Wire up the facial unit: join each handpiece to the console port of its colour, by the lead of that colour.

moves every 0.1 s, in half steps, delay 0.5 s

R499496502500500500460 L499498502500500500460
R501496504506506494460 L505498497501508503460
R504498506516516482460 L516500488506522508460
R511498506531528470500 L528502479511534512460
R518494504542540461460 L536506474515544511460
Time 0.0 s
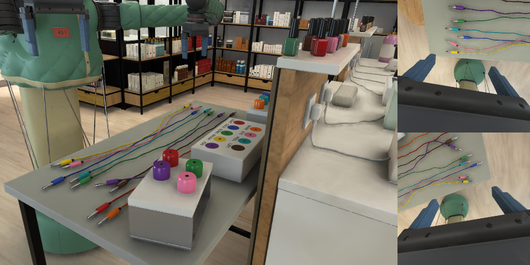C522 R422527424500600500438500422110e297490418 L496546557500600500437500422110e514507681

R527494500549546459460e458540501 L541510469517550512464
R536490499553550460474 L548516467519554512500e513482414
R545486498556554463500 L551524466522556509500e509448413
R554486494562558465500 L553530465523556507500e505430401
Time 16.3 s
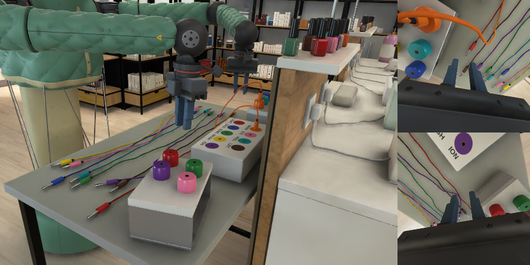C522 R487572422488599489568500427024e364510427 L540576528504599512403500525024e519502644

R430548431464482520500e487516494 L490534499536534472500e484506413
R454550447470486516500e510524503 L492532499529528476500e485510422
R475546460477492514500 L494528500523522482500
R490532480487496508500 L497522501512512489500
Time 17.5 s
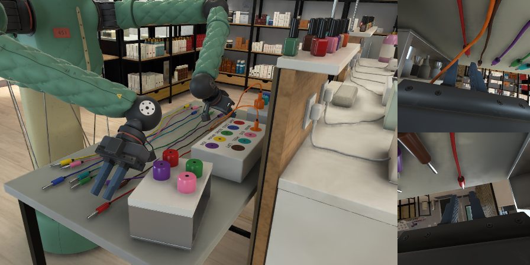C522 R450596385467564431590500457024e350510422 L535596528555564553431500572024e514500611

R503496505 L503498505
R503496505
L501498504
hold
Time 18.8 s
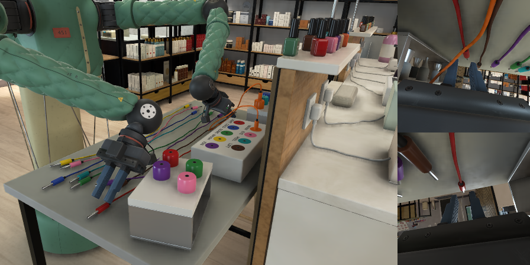C522 R451600385467564431590500457024e352513422 L535599528555564553431500572024e514503610

L499498502
hold
hold
hold
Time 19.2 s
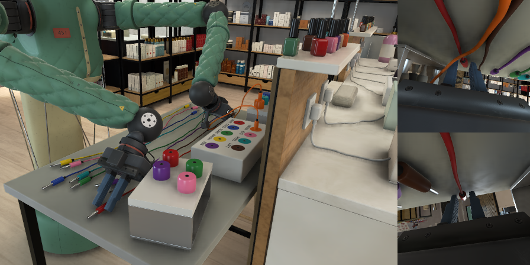C522 R451604384467564431590500457024e353515423 L535603528555564553431500572024e514505609

R499498504502500501476 L499498502500500500476
hold
hold
hold
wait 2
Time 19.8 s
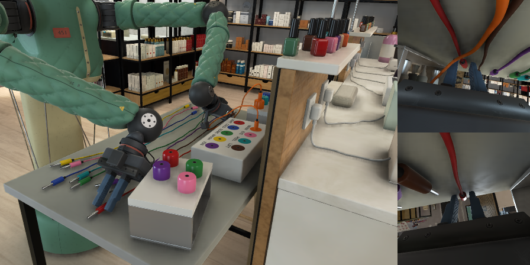C522 R451603384467564431590500457024e353515423 L535604528555564553431500572023e514505609

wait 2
R497492503 L499490504
R499480504 L499480504
R503466505502500492500e506492502 L501462503487496500500e501486509
R508456509506500481500 L506444502464492501500
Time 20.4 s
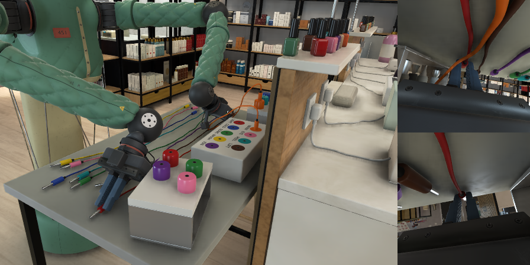C522 R451603385467564431590500457012e353515423 L535604528556564553431500572012e514505609

R513446513511500466500 L511426499445488501500
R518440516515500454500 L515414499439486499500
R524440516515502448500 L516410490440486498500e509486583
R531440514516504442500 L515406480441484494500e505486571
R537436514517506440500 L512406468439484493500e503496558
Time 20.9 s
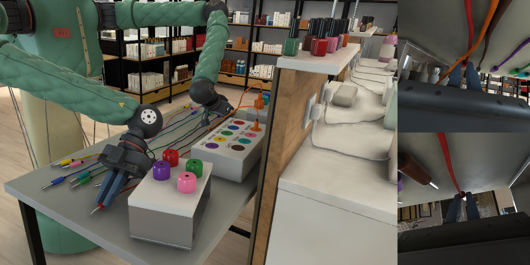C522 R452600385469567432590497457012e349511422 L535598528555568549430505571012e515500616

R539434515516510442500 L509416459441484494500e502504540
R543430516517512440500 L506420449440482496500e502508528
R543432516521514442500 L502432442441480500500e502516507
R545432517528516446500 L498442434441476506500
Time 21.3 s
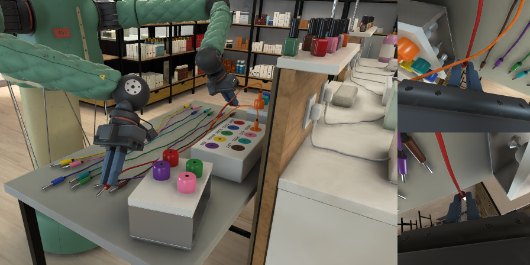C522 R456587388495580440584471454012e334509418 L538580526552583520423535554012e518495638

R545436517532518452500e498516499 L497454432445476514500
R545442517539520458500e506516500 L495466431449474521500
R544446518547520465500e520516502 L493476431451474528500
R541452517551518472500 L489490436454476533500
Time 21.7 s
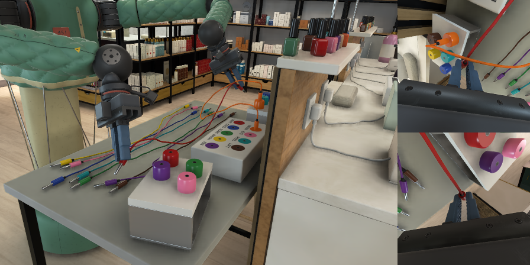C522 R466571392530582451556443440012e323511416 L540560514554583486419556517012e518495647

R539458517554514477500 L488502439456478538500
R533470515550510482500 L489514450459480537500e502558480
R531478514547506486500e538528506 L492528460460482533500e503564490
R525492514541502490500e538526506 L493544475470486522500e500562494
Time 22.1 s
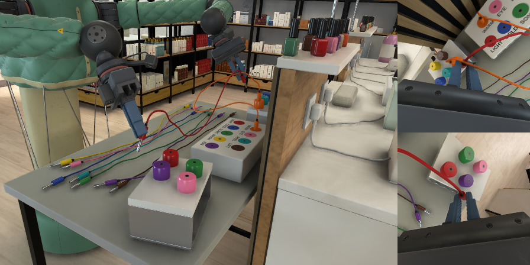C522 R475560395549580466531448421012e321513416 L539553501548581468412546484012e519501645

R520502511534500492500 L497558491486494510500e499548489
R510524507523500495500 L497562501e499544485
R503536503 L499556502e498538487
R499538504 L499544504e499524485
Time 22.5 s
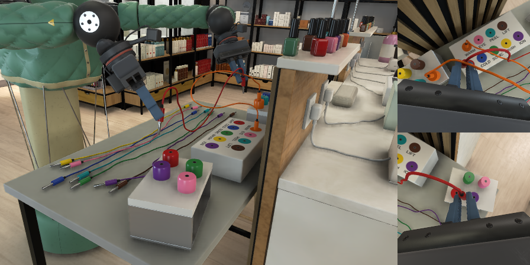C522 R484553397559580492516479404012e325518416 L537556488533579449409511459012e519512644

R499524504 L499526504e499520485
R499512504 L499510504e499514483
L499500502
hold
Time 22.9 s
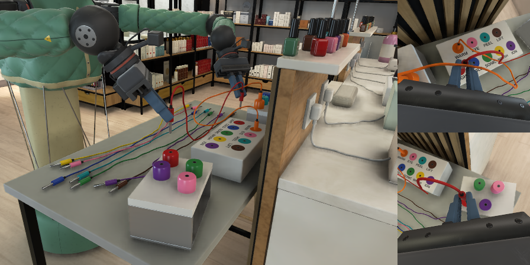C522 R487556399563577509515500401012e327522417 L537568485529576442411500455012e519521644

R499496502
hold
hold
hold
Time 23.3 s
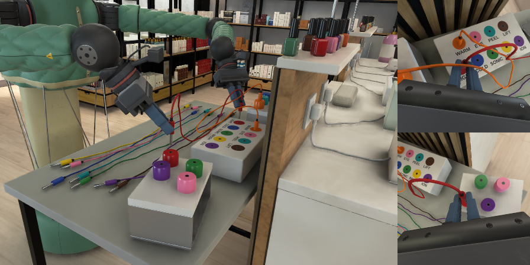C522 R487561399563577509515500401012e327524417 L537574485529576442411500455012e519522644

R497496503
hold
hold
hold
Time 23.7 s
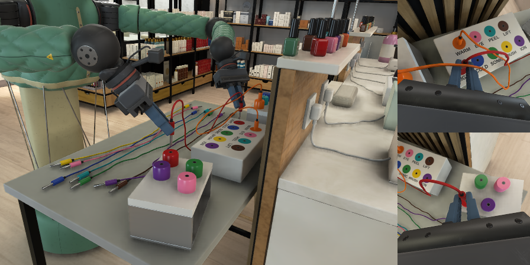C522 R487562399563577509515500401012e327524417 L537574485529576442411500455012e519522644

R499496502
R499500502 L499502504
R499510502 L499508504
R499518502 L501514504
